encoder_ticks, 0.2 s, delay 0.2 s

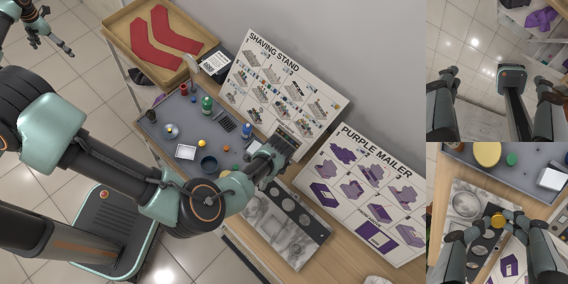R joints -17 58 65 68 -61 -24, 290 -647 101, 0 0 -100, 100 0 0, 17, tips 0 -17 145, 12 17 146, -12 17 146. L joints 14 -1 92 -1 -106 90, 491 230 189, 0 0 -100, 0 -100 0, 126, tips 0 75 145, 12 -74 147, -12 -74 147. Torso joints 918. Base. Camera -39 -587 1032, 39 14 -91, 33 -95 0
1853,2711,2793,2816,1352,1779,17,0,-17,145,12,17,146,-12,17,146,2210,2037,3094,2037,839,3072,126,0,75,145,12,-74,147,-12,-74,147,918,0,0,2048

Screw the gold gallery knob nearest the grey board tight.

1854,2710,2797,2812,1348,2391,2,0,8,132,12,-4,138,-12,-3,138,2210,2038,3095,2038,839,3072,126,0,75,145,12,-74,147,-12,-74,147,918,0,0,2048
